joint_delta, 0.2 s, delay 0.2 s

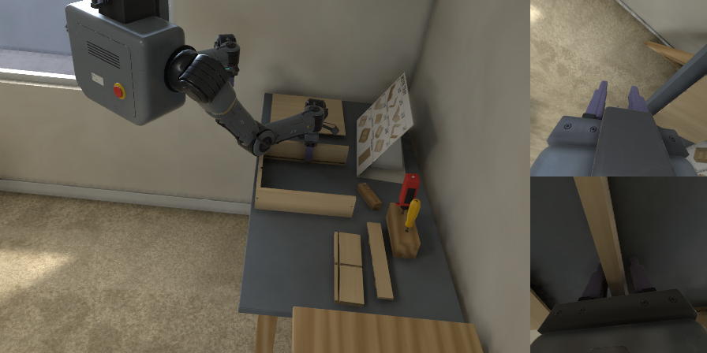R joints 32 5 7 57 -36 -90 -98, 596 -281 32, 0 0 -100, -81 -58 0, 40. L joints 47 -6 -18 47 70 -100 4, 625 183 125, 0 -1 -100, 84 -54 0, 40. Torso joints 500. Base. Camera -876 -1106 1192, 65 45 -61, 62 -78 8

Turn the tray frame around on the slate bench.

R500500500500500500500460 L500499501499499502500500 B500500500
